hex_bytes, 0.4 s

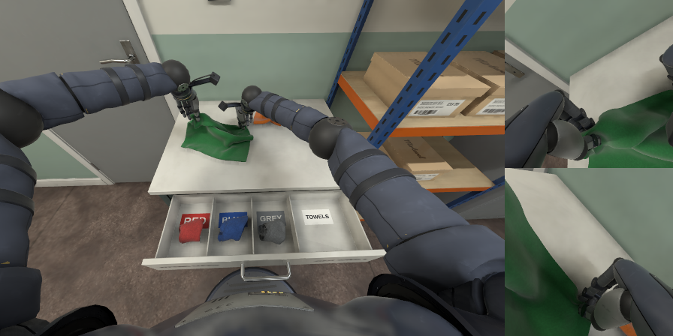R -48 493 638, 0 100 2, -31 -2 95, 0, tips 14 36 124, 22 50 126, 5 50 126, -13 47 121, -28 49 109. L -216 391 561, 0 100 0, 28 0 -96, 2, tips 17 -36 125, 21 -54 127, 1 -52 126, -13 -47 122, -28 -49 109. Base. Head -5 52. Camera 1309, 0 79 62, 100 0 0

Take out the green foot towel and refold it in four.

7FA7F87E3800800800FFF8008008008008008008008008008008008008008008008037F27FD800800800FFF800800800800800800800800800800800800800800800800800800800800
